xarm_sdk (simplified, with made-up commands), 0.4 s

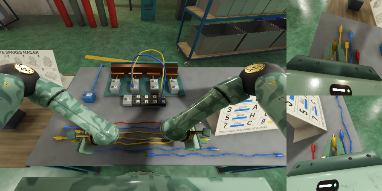R 278 -273 60, 1 -81 -59, -100 0 -2, 14. L 267 299 59, 2 81 -59, 100 -3 0, 14. Base. Head 0 52. Camera 123 0 574, 62 0 -78, 0 -100 0
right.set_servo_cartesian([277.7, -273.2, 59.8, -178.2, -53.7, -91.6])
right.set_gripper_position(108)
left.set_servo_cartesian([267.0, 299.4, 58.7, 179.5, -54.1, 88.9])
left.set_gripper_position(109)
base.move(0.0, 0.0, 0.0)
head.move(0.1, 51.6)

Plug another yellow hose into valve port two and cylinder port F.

right.set_servo_cartesian([328.4, -254.6, 155.5, -178.9, -38.1, -96.5])
right.set_gripper_position(0)
left.set_servo_cartesian([300.4, 254.5, 138.7, 179.6, -37.5, 92.0])
left.set_gripper_position(0)
base.move(-0.2, -0.1, 0.0)
head.move(0.0, 51.6)
